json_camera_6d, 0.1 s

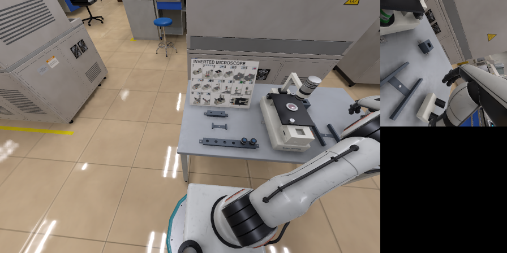R 905 -31 731, 48 58 66, 14 -79 60, 116, tips 21 -2 177, 33 135 178, 9 135 178, -14 57 94, -30 55 85. Base. Camera 1435, 0 -60 -80
{"arm": {"position": [0.905, -0.031, 0.731], "rotation": [-0.866, 0.197, 0.459, 0.137, -0.789, 0.598], "gripper": 0.116, "thumb": [0.021, -0.002, 0.177], "index": [0.033, 0.135, 0.178], "middle": [0.009, 0.135, 0.178], "ring": [-0.014, 0.057, 0.094], "little": [-0.030, 0.055, 0.085]}, "base": [0.000, 0.000, 0.000]}

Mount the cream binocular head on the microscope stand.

{"arm": {"position": [0.927, -0.018, 0.749], "rotation": [-0.857, 0.196, 0.476, 0.146, -0.795, 0.589], "gripper": 0.116, "thumb": [0.021, -0.002, 0.176], "index": [0.033, 0.135, 0.178], "middle": [0.009, 0.135, 0.178], "ring": [-0.014, 0.057, 0.094], "little": [-0.029, 0.055, 0.085]}, "base": [0.000, 0.000, 0.000]}
